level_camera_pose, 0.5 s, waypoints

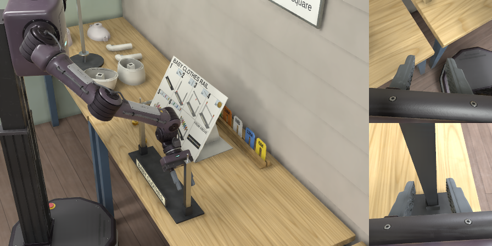R 8 1289 1488, 35 63 -69, -89 0 -45, 44. L -555 1255 2218, 63 77 -10, -15 -1 -99, 44. Base. Camera 1430, 0 56 83, 100 0 0
R502822622535563431411500455044 L361814804563577490485499401044 B500500500

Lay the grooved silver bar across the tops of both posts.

R493823627543570443423495436044 L389819802564577500500500400044
